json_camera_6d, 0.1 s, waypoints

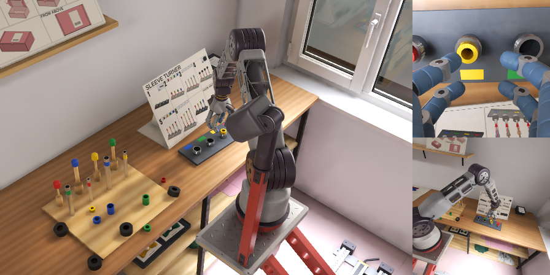R 55 -55 2125, -6 75 66, -70 44 -56, 40, tips 18 -28 146, 18 28 147, -18 27 147, -18 -28 146. Base. Camera 1425, 6 -75 -65
{"arm": {"position": [0.055, -0.055, 2.125], "rotation": [0.710, 0.492, -0.504, -0.702, 0.437, -0.562], "gripper": 0.040, "thumb": [0.018, -0.028, 0.146], "index": [0.018, 0.028, 0.147], "middle": [-0.018, 0.027, 0.147], "ring": [-0.018, -0.028, 0.146]}, "base": [0.000, 0.000, 0.000]}

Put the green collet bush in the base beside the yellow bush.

{"arm": {"position": [0.009, -0.029, 2.067], "rotation": [0.710, 0.495, -0.501, -0.701, 0.434, -0.566], "gripper": 0.042, "thumb": [0.018, -0.028, 0.146], "index": [0.018, 0.028, 0.147], "middle": [-0.018, 0.029, 0.146], "ring": [-0.018, -0.029, 0.146]}, "base": [0.000, -0.001, 0.000]}
